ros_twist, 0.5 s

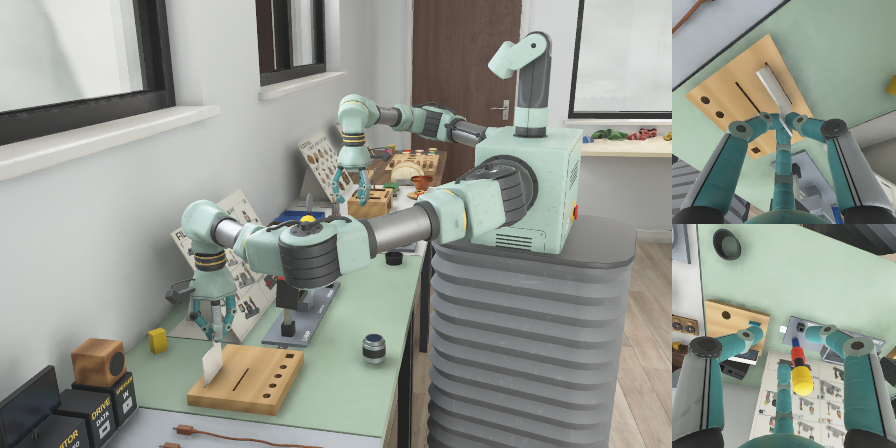R 511 -162 252, 0 0 -100, 0 100 0, 55, tips 0 -35 146, 31 18 147, -31 18 146. L 540 431 109, 0 0 -100, 97 25 0, 0, tips 0 10 146, 6 -4 146, -5 -4 146. Base. Camera -171 1250 670, 44 -84 -30, -89 -46 -2

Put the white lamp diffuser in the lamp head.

right_twist: {linear: {x: 0.000, y: 0.000, z: 0.000}, angular: {x: 0.00, y: 0.00, z: 0.00}}
right_gripper: {position: 0.056}
right_thumb: {thumb_x: 0.000, thumb_y: 0.000, thumb_z: 0.000}
right_index: {index_x: 0.000, index_y: 0.000, index_z: 0.000}
right_middle: {middle_x: 0.000, middle_y: 0.000, middle_z: 0.000}
left_twist: {linear: {x: 0.001, y: -0.001, z: 0.020}, angular: {x: 0.00, y: 0.00, z: 0.00}}
left_gripper: {position: 0.007}
left_thumb: {thumb_x: 0.000, thumb_y: 0.000, thumb_z: 0.000}
left_index: {index_x: 0.001, index_y: -0.001, index_z: 0.002}
left_middle: {middle_x: 0.000, middle_y: 0.000, middle_z: 0.000}
cmd_vel: {linear: {x: 0.000, y: 0.000}, angular: {z: 0.000}}
